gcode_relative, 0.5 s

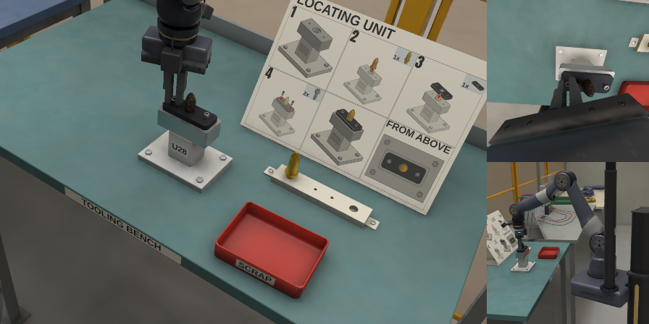R 542 105 139, 0 0 -100, 71 -70 0, 9. Base. Camera 127 -593 723, 49 56 -67, 82 -56 13

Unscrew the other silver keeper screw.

G91 G1 X-0.3 Y0.2 Z0.1 A0.2 B0.0 C64.3 S0.0
